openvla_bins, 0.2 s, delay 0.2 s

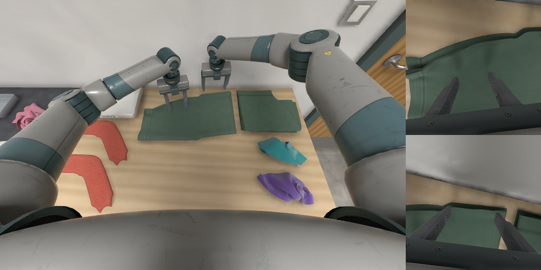R 61 -255 885, 0 31 95, 100 -8 2, 102. L -126 -146 830, 0 49 87, 97 -21 12, 70. Base. Head 0 60. Camera 1510, 0 -50 -87

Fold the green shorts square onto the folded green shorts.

112 133 127 129 129 129 155 141 151 115 128 134 138 113 128 128 128 128 128
